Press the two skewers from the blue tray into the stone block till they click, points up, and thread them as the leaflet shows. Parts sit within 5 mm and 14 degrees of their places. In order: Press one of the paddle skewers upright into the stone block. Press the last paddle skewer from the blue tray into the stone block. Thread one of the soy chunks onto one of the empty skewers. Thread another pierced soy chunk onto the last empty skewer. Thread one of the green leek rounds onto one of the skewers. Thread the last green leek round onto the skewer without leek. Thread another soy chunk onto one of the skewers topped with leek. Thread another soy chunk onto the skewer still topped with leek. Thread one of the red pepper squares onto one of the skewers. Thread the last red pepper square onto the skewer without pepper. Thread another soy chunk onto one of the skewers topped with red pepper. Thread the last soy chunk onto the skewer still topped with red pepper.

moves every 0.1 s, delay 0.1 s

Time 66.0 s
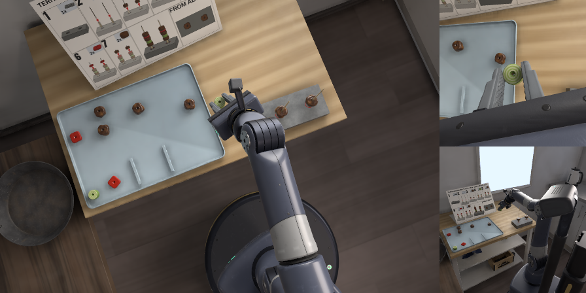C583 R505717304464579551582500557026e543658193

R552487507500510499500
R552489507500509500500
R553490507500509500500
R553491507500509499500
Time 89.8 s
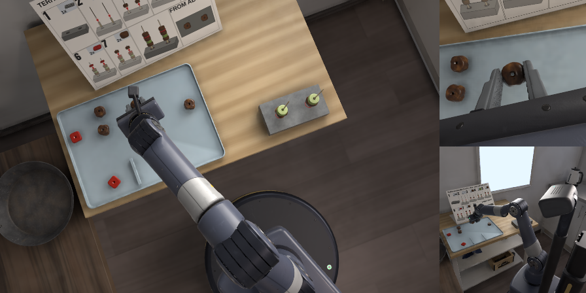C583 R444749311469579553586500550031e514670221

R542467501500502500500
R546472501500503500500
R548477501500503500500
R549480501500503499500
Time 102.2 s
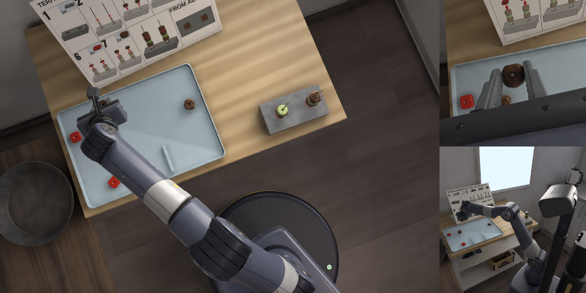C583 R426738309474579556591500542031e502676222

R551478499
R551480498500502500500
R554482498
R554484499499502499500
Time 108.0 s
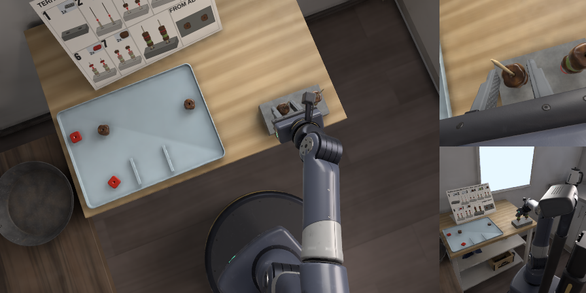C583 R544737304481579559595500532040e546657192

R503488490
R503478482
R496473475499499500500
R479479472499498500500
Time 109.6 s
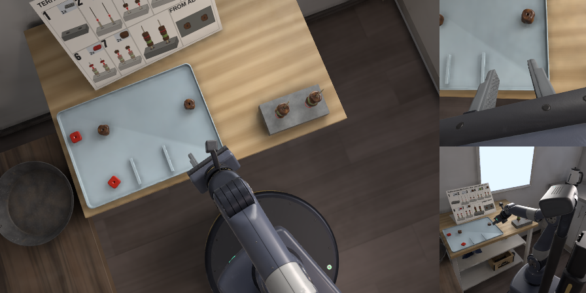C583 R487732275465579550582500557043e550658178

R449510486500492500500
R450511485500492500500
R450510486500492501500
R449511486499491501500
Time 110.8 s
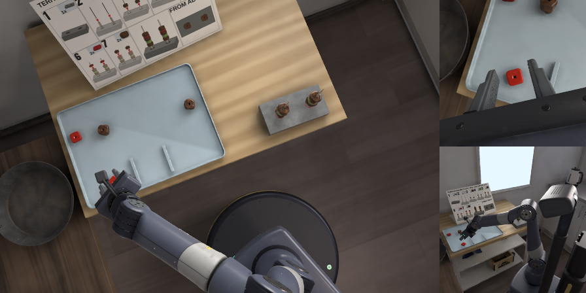C583 R426746258453579539564500577043e520662199

hold
hold
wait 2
R502499500
hold
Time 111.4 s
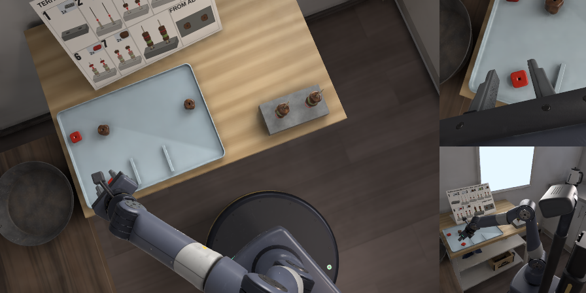C583 R425747258453579539564500577043e519662199

hold
R501504500
R501509500
R501515500
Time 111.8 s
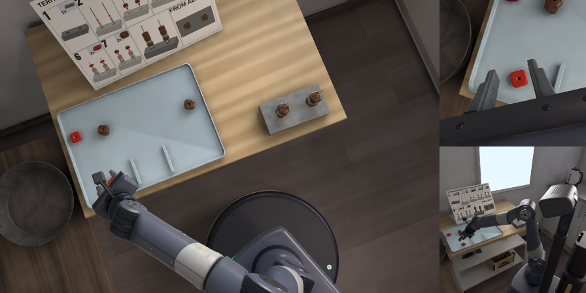C583 R425747258453579539564500577043e519662199

R501519500
R501519500
R501517499
R501513500
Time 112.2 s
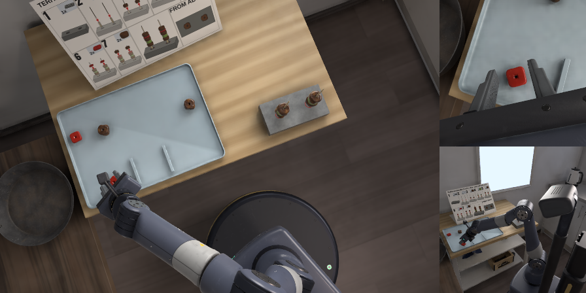C583 R425755258453579539564500577043e516663201

R501510500
R501505500
hold
R501499500
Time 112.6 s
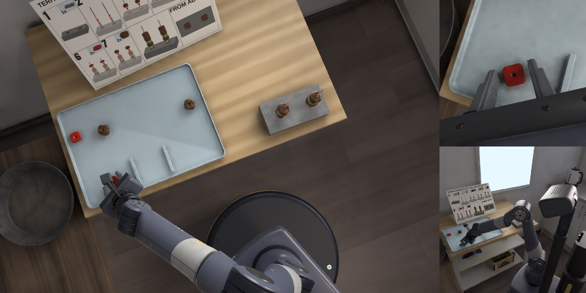C583 R425760258453579539564500577043e514664202

hold
R501499500500500500483
hold
hold
hold
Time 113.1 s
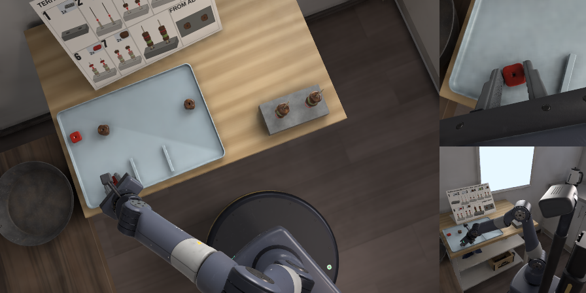C583 R425760258453579539564500577031e514664202

hold
hold
R501493500500500501496
R501485500
R504473501500500500500
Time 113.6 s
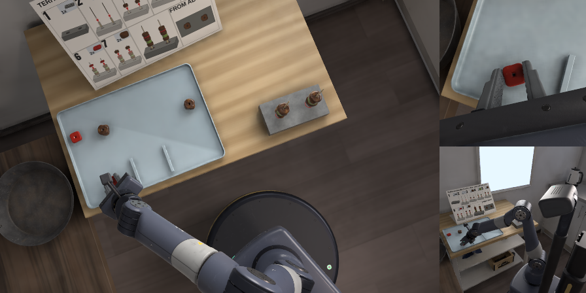C583 R425758258452579539564500577029e514664202

R508463503
R520460508500501500500
R532463513500502500500
R541469516500504500500
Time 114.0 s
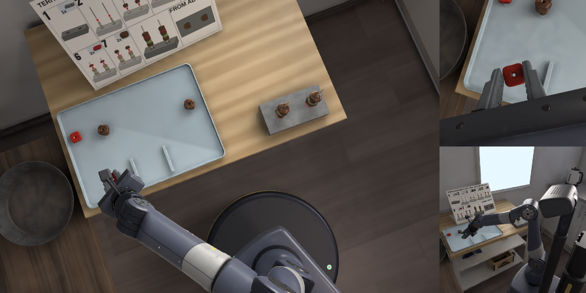C583 R431742260453579540565500576029e523661198

R545476518500506500500
R547480519500506500500
R549482520500507499500
R548485520500507499500
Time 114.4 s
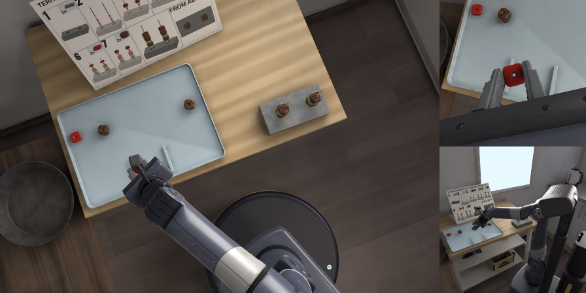C583 R451732268456579543570501571029e537658192

R549487520500507500500
R549487520500507500500
R549487520500507499500
R549488520500507499500
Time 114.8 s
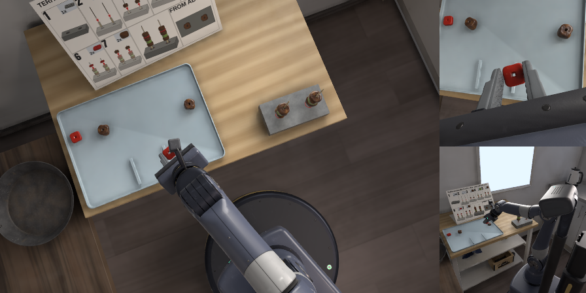C583 R472726276460579547577501563029e546657185

R549488521500507499500
R550487521500507499500
R550487520500507500500
R550487520500507500500
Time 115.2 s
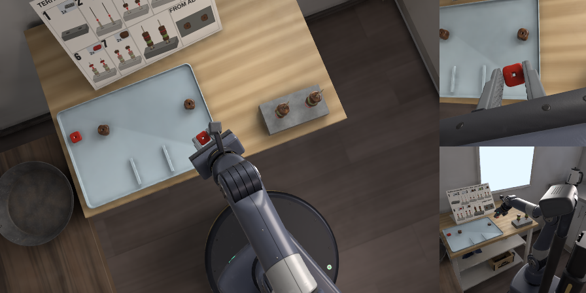C583 R494720284465579551583501556029e548658179

R549487521500507499500
R549488521500507499500
R549489520500507499500
R550489521500507499500
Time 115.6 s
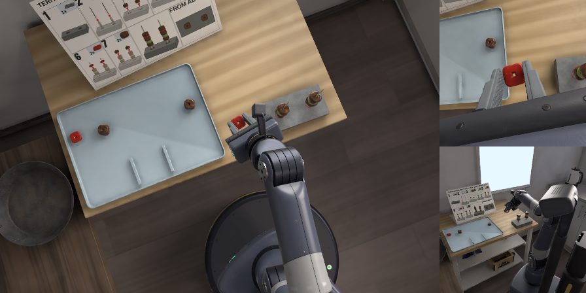C583 R516715292471579554588501547029e547658177

R549489521500507500500
R551490521501507500500
R550493520501507499500
R549494520500506499500
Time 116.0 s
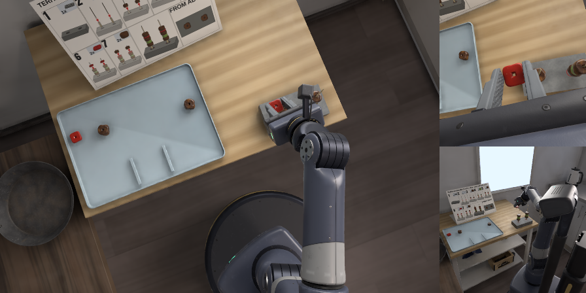C583 R535710300475579556592501539029e545657182

R549496521500505500500
R546499519500503500500
R541501516
R529502512500501499500
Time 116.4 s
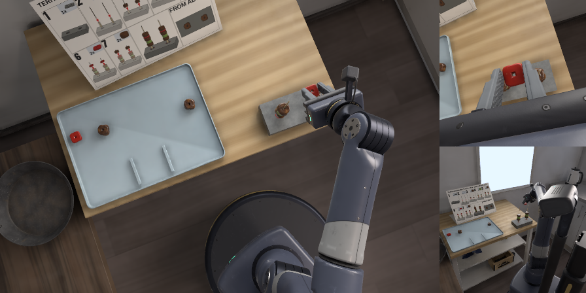C583 R559709309479579558594501533029e547657192

R517502507
R508501503
hold
hold
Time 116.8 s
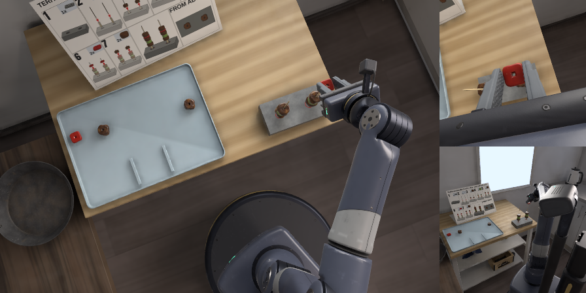C583 R566710311480579558595500532029e549658198

hold
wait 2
R498500499
hold
hold
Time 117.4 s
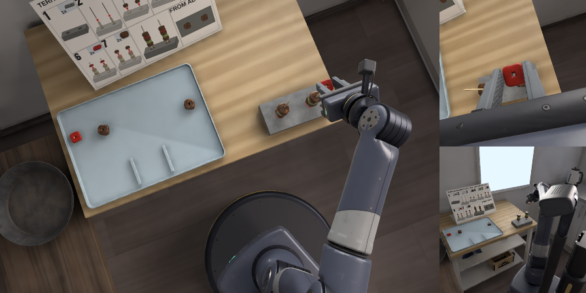C583 R565710311480579558595500532029e549658197

hold
R500504500
R500509500
R500512500
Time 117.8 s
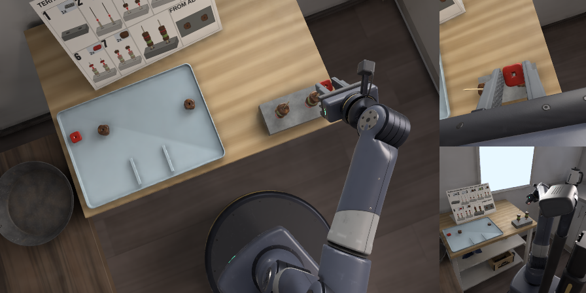C583 R565711311480579558595500532029e549658197

R500513500
R500517499
R500520500
R500526500
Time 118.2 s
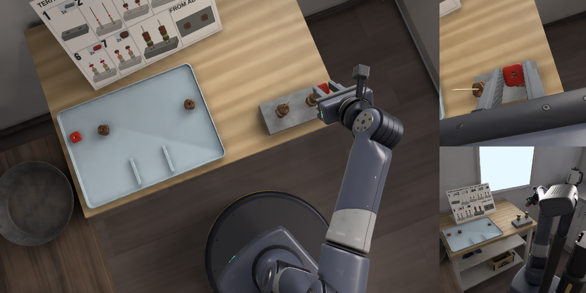C583 R565718311480579558595500532029e549658198

R500530500
R500525500
R500518499
R499512499
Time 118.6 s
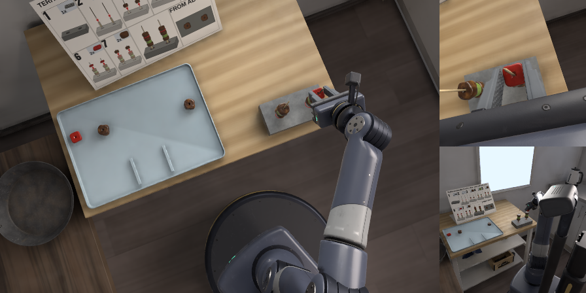C583 R565729311480579558595500532029e550658200

R500508500
R500504500
hold
hold
R500501500500500500514
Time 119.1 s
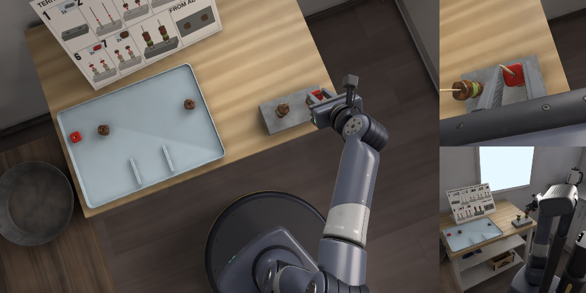C583 R565732311480579558595500532029e550659201

R500501500500500500509
R500501500
hold
R500497498
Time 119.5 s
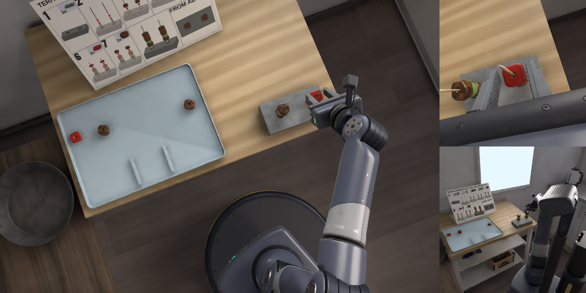C583 R565732311480579558595500532038e550659201

R502492494
R503483487
R501474479
R490472475500498500500
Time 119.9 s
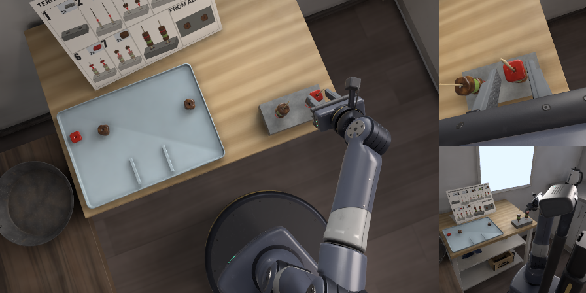C583 R566730309480579558595500532038e549658198

R472479475500496500500
R456487477500493500504
R449495481499488500500
R447500485499485501500
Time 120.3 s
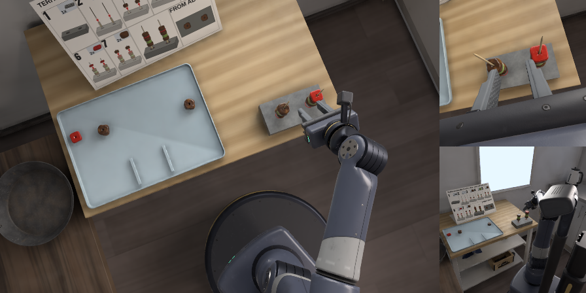C583 R555719298477579557593500538039e544657184

R446503487500484501500
R445504487500482500500
R445506488500482500500
R445507489500482501500
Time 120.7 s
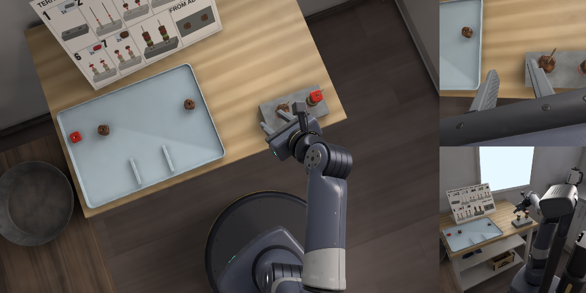C583 R531720292464579550581500558042e544657180

R445507488500482501500
R445507488500482501500
R446507489500482501500
R446506489500482500500
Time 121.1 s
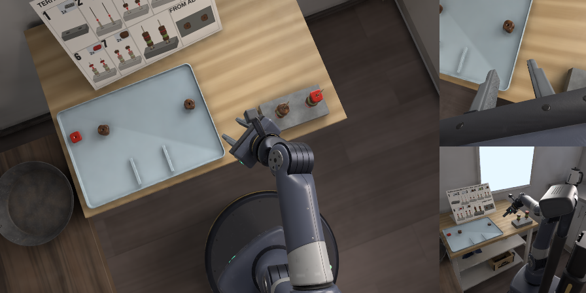C583 R507723287452579539563500578042e545657182

R446506489500482500500
R445506488500481501500
R447507489500482501500
R447507489500482501500
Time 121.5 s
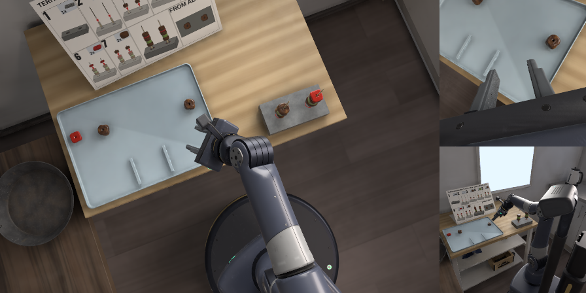C583 R483726282444579524539500592042e543657191

R446506488499482501500
R447506488500482500500
R446507489500482501500
R447508490500482501500
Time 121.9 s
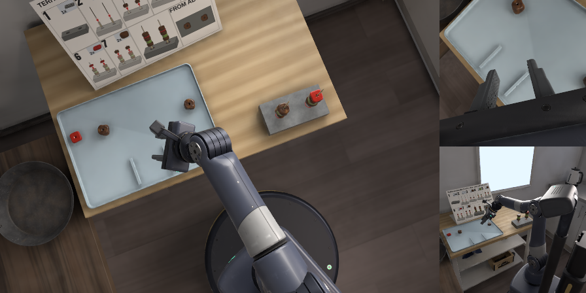C583 R459729277440579508514500599042e536659202

R448508492500483501500
R448509494500483501500
R448509497500483501500
R448511501500482500500
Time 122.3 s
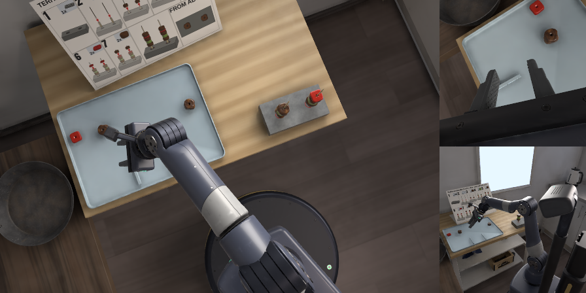C583 R436732274439579492487500599042e523664214

R451513506500484500500
R453515512500487501500
R455516519500490501500
R461516523500493501500
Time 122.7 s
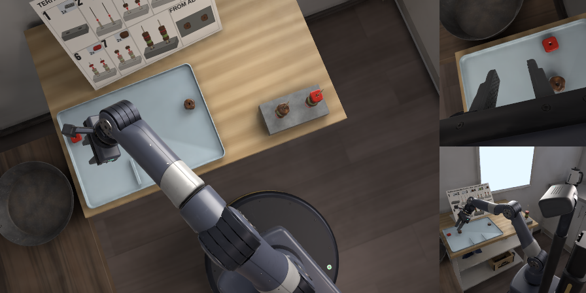C583 R414738277443579478463500593042e504679229

R465516525
R474513522500499501500
R482509515
R491503508
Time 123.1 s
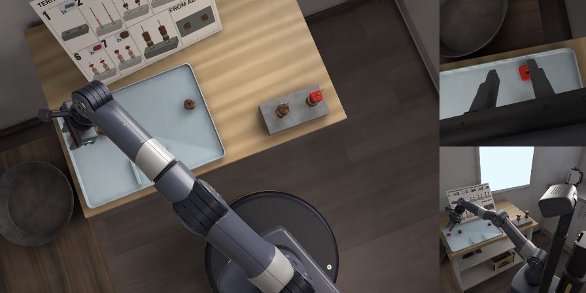C583 R399746287445579473457501590042e490702242

R497500503
hold
hold
hold
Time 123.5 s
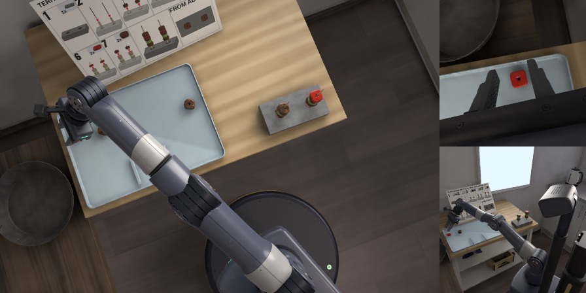C583 R396747289445579473457500590042e487708244

hold
R502498500
R503498500
hold
hold
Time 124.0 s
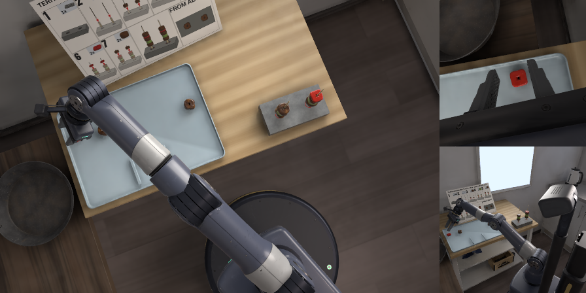C583 R396747289445579474457500590042e487708244

hold
R501503500
R501509499
R500515499
R500519499
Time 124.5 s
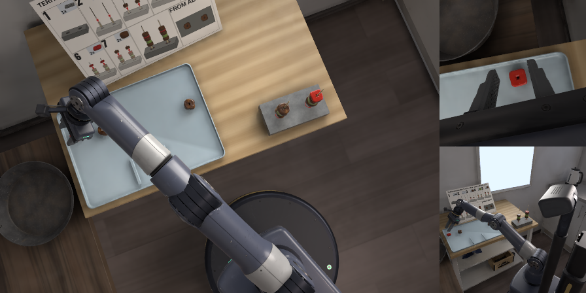C583 R396749289445579474457500590042e488707244

R501520500
R501516500
R501512500
R501509499
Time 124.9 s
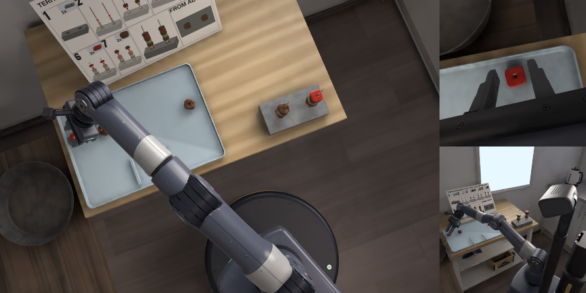C583 R396756289445579473457500590042e487707244

R501504499
hold
R501499500
hold
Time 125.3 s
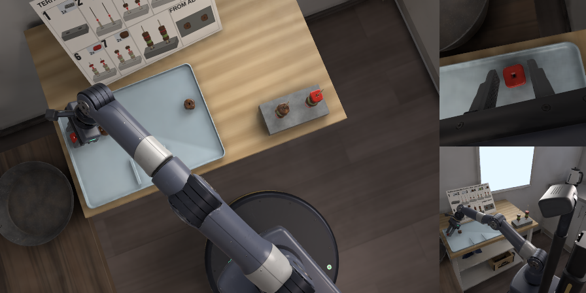C583 R396760289445579474457500590042e487707244

R501499500500500500484
hold
hold
hold
hold
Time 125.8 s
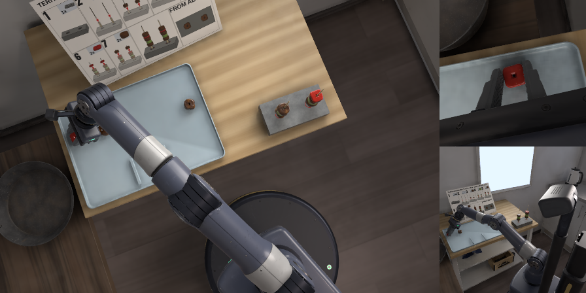C583 R396760289445579474457500590029e487708244

hold
R501493500500500500496
R501485500
R504473499
R508463500500501501500
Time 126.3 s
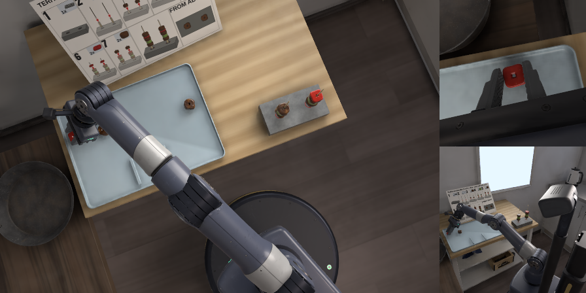C583 R396756289445579473457500590029e487708244

R520460502500504501500
R532463503500507500500
R540469504500511500500
R544475505500514499500
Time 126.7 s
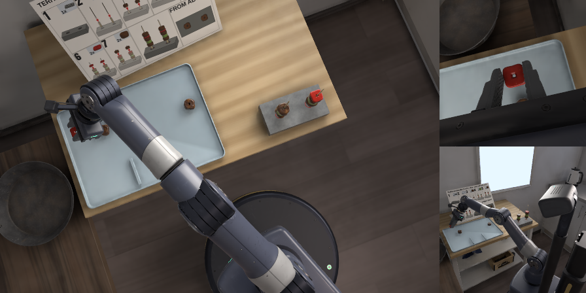C583 R406739290442579478465500594029e495695240

R545480505500516499500
R546483506500517500500
R546485506500518500500
R545486506500518499500
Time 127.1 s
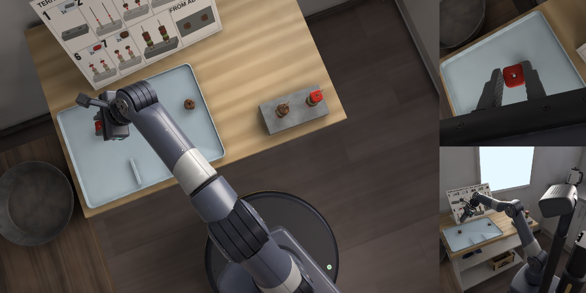C583 R424732292439578491486500599029e511676230

R547487506500518499500
R547488506500518500500
R547487506500518500500
R546487506500517499500
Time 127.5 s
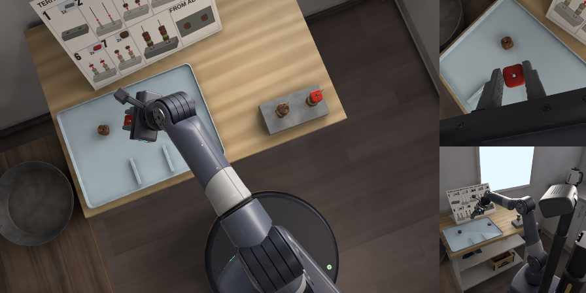C583 R446726295439578511517500598029e524666219

R548488506500518499500
R548488506500518500500
R547488506500518500500
R548488506500518499500
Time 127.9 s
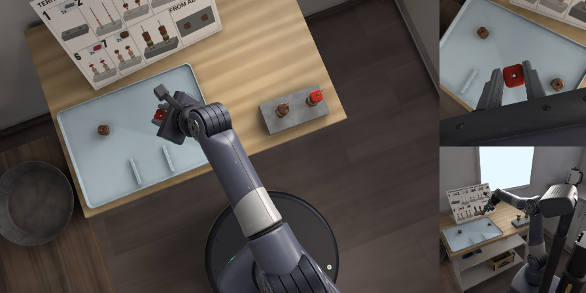C583 R467720297444578527543500590029e534660207

R548488505500518499500
R548488506500518500500
R549488506500518500500
R548489506500518499500
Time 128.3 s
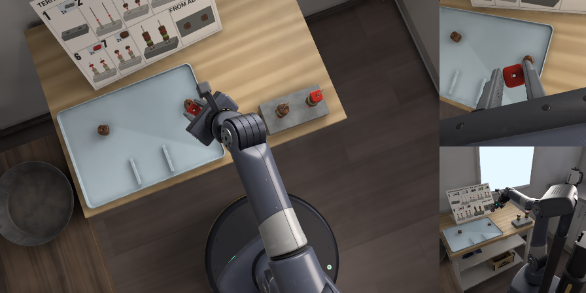C583 R489715300453578541566500575029e541658197

R548490505500518499500
R549490505500518500500
R549491505500518500500
R550493506500518499500
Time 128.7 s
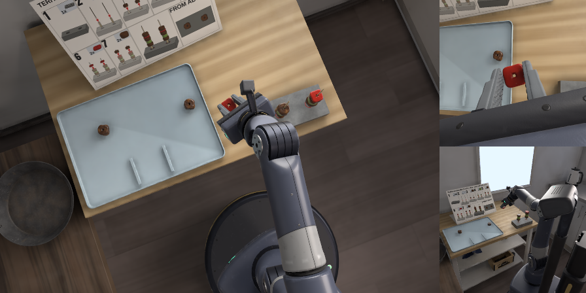C583 R507711301464578551582500557029e544657189

R552494506500516499500
R552496505499513499500
R549499504499509500500
R543500504500505500500
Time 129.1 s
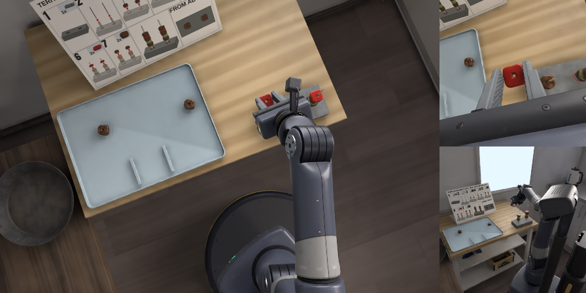C583 R532709303479579557594500534029e545657185

R530502503
R518502502
R508501501
hold
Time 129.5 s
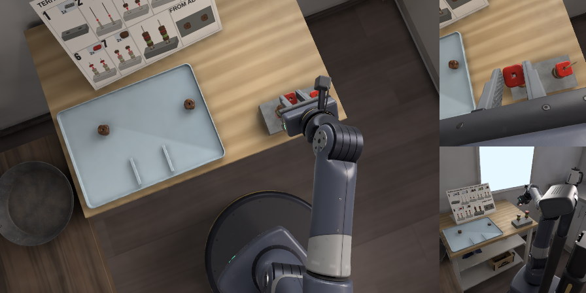C583 R544709304480579558595501532029e545657186

hold
R500500500
hold
R500501500
R499501500
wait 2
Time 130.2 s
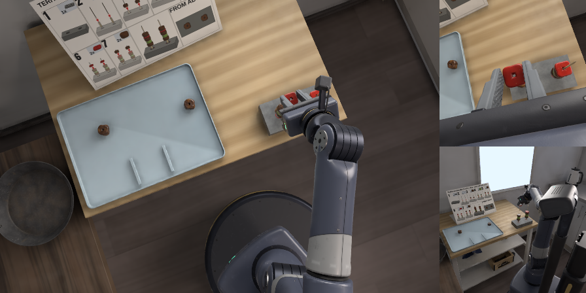C583 R544709304480579558595500532029e545657186

hold
R500504500
R500509501
R500512501
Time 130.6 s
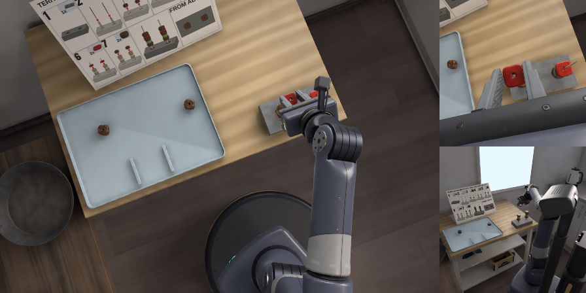C583 R544711304480579558595500532029e545657186

R500514500
R500517500
R500520500
R500526500
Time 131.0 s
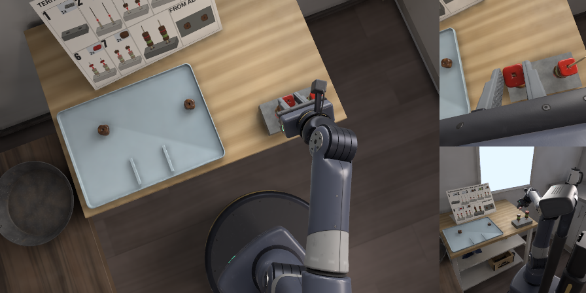C583 R544718304480579558595500532029e545657187

R500530500
R500527500
R500518500
R500512500
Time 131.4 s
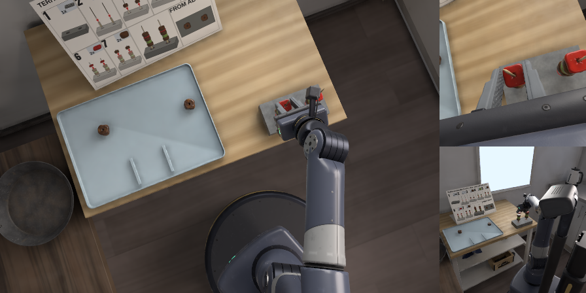C583 R544729304480579558595500532029e545657190

R500509500
R500505500
hold
hold
